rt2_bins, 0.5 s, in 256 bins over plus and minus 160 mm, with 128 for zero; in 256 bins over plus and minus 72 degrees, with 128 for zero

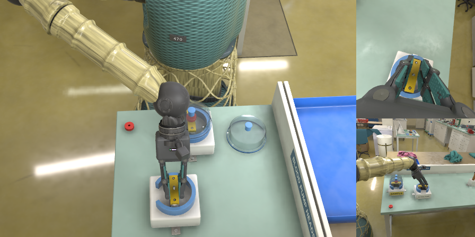R 815 123 117, 53 14 -84, 26 -97 1, 21. Camera 1302 242 1065, -59 -13 -80, -21 98 0

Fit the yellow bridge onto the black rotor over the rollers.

0 128 128 130 128 128 128 148
